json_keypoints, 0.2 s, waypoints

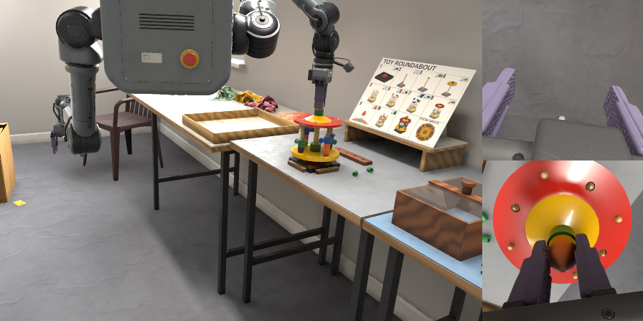R 216 -484 1024, 0 0 -100, -90 44 0, 28. L 479 453 754, 21 11 -97, 1 -99 -11, 94. Base. Camera -1202 -105 1300, 94 -8 -32, -7 -100 4
{"right": {"points": [215.9, -484.5, 1143.5, 237.1, -494.9, 1023.5, 194.0, -473.9, 1023.6]}, "left": {"points": [453.2, 440.0, 870.4, 479.3, 396.8, 747.5, 478.0, 510.1, 760.3]}, "base": [0.0, 0.0, 0.000]}

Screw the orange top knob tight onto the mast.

{"right": {"points": [216.4, -483.8, 1143.5, 229.1, -500.5, 1023.5, 203.0, -466.7, 1023.6]}, "left": {"points": [453.5, 440.4, 870.8, 479.7, 397.2, 748.0, 478.3, 510.5, 760.7]}, "base": [0.1, 0.0, 0.000]}
